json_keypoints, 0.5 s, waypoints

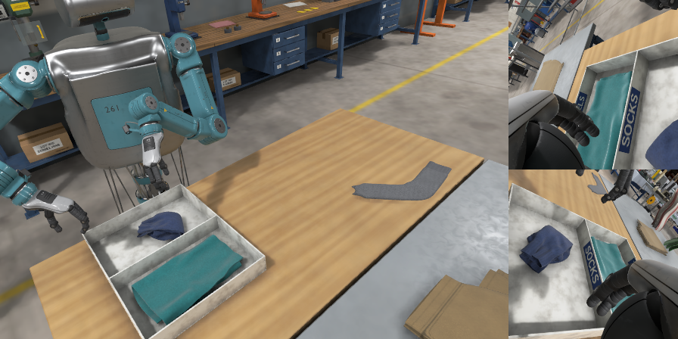R 436 -240 956, 0 0 -100, 42 91 0, 59, tips 15 10 125, 21 84 126, 4 84 125. L 410 40 1002, 5 21 -98, -94 34 2, 62, tips 15 -9 124, 21 -85 126, 4 -85 126. Base. Camera 1301 -5 1594, -77 29 -57, 41 91 -8
{"right": {"points": [435.4, -240.5, 1076.3, 419.2, -276.5, 956.2, 452.2, -204.2, 956.4], "thumb": [15.0, 9.7, 124.6], "index": [21.4, 84.0, 125.6], "middle": [3.9, 84.3, 125.3]}, "left": {"points": [404.5, 15.4, 1119.6, 372.0, 54.1, 1003.3, 449.0, 26.6, 1001.4], "thumb": [14.8, -8.6, 124.4], "index": [21.5, -85.4, 125.6], "middle": [3.6, -85.3, 125.6]}, "base": [0.0, 0.0, 0.000]}

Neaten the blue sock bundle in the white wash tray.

{"right": {"points": [435.6, -239.9, 1076.1, 418.9, -276.4, 956.2, 452.4, -204.0, 956.0], "thumb": [15.1, 9.2, 124.6], "index": [21.4, 84.4, 125.6], "middle": [3.9, 83.9, 125.3]}, "left": {"points": [407.6, 29.5, 1129.6, 369.3, 62.9, 1011.9, 454.3, 32.1, 1010.2], "thumb": [14.9, -4.8, 124.4], "index": [21.4, -89.8, 125.6], "middle": [3.6, -89.0, 125.5]}, "base": [0.0, 0.3, 0.000]}
